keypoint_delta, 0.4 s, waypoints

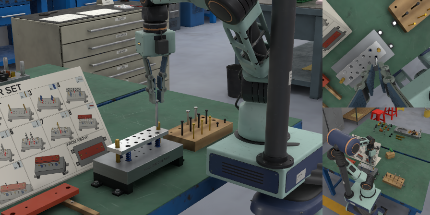R -19 443 1439, 0 100 0, 90 -1 43, 11. Base. Camera 1484, 0 32 95, 100 1 0

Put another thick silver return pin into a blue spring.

R500535500511499505491499495 B500500500
